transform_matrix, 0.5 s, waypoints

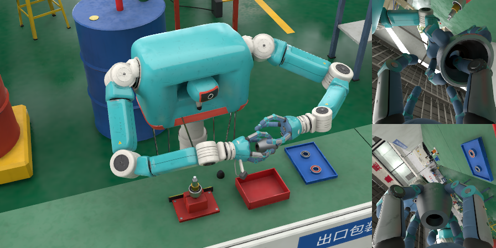R 423 123 237, 5 99 -14, -98 2 -20, 52, tips 0 -31 122, 32 0 122, 0 33 122, -33 0 123. L 417 111 288, -2 -100 -3, 19 2 -98, 74, tips 0 44 123, 44 0 123, 0 -44 123, -44 0 123. Base. Camera 1435 -474 1304, -73 23 -64, 32 95 -4
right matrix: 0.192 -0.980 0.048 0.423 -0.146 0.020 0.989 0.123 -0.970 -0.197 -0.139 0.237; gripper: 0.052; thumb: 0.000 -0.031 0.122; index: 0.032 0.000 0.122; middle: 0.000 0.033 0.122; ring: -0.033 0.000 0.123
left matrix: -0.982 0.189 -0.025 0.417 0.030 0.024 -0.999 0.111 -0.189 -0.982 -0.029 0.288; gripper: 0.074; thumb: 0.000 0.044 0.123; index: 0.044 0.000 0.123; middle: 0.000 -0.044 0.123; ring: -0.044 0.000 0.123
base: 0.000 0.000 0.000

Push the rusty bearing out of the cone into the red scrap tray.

right matrix: 0.194 -0.980 0.043 0.418 -0.146 0.015 0.989 0.123 -0.970 -0.198 -0.141 0.236; gripper: 0.037; thumb: 0.000 0.001 0.106; index: -0.013 0.002 0.091; middle: 0.003 -0.013 0.092; ring: 0.011 0.003 0.095
left matrix: -0.978 0.206 -0.010 0.423 0.016 0.026 -1.000 0.120 -0.206 -0.978 -0.029 0.289; gripper: 0.071; thumb: 0.000 0.040 0.123; index: 0.045 0.000 0.123
